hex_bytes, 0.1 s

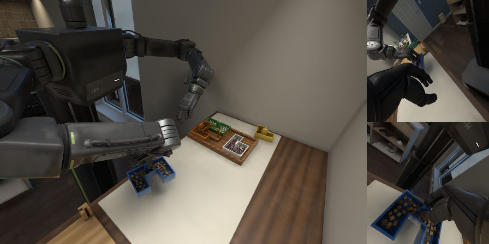R -102 415 376, 1 100 0, -58 0 82, 3, tips 12 32 104, 20 47 105, 6 47 105, -8 34 49, -17 31 48. L 17 365 587, 0 100 1, 61 0 79, 24, tips 13 -21 104, 20 -57 105, 5 -57 105, -8 -34 55, -17 -32 50. Base. Camera 534, 2 54 84, 100 -4 0

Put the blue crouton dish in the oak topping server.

81078A7B38108078EFFFF800800800800800800800800800800800800800800800800800800800800800B50800800800800800800800800800800800800800800800800800800
